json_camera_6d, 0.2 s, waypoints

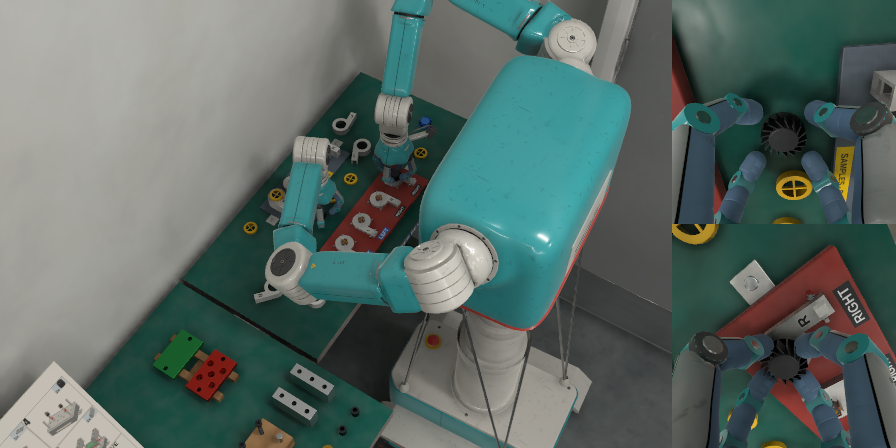R 134 -116 1978, 6 57 82, -43 76 -49, 24, tips 0 -19 122, 19 0 122, 0 18 121, -18 0 122. L -38 -27 1955, 6 55 83, -99 14 -2, 43, tips 0 28 123, 28 0 123, 0 -28 124, -28 0 123. Base. Camera 2415, -6 -56 -83
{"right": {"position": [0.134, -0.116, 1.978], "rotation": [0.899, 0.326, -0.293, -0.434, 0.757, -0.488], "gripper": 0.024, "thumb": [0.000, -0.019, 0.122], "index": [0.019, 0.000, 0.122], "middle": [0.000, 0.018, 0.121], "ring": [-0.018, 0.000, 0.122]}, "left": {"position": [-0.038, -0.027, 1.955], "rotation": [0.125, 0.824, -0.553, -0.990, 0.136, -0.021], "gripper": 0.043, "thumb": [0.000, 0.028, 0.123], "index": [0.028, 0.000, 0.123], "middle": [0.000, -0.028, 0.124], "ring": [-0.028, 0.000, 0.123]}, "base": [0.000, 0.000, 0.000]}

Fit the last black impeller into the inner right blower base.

{"right": {"position": [0.136, -0.109, 1.988], "rotation": [0.899, 0.326, -0.293, -0.434, 0.757, -0.488], "gripper": 0.009, "thumb": [0.000, 0.000, 0.111], "index": [-0.009, 0.000, 0.104], "middle": [0.000, -0.009, 0.104], "ring": [0.011, 0.000, 0.103]}, "left": {"position": [-0.038, -0.027, 1.954], "rotation": [0.123, 0.824, -0.553, -0.991, 0.134, -0.021], "gripper": 0.043, "thumb": [0.000, 0.028, 0.123], "index": [0.028, 0.000, 0.123], "middle": [0.000, -0.029, 0.124], "ring": [-0.028, 0.000, 0.123]}, "base": [0.000, 0.000, 0.000]}
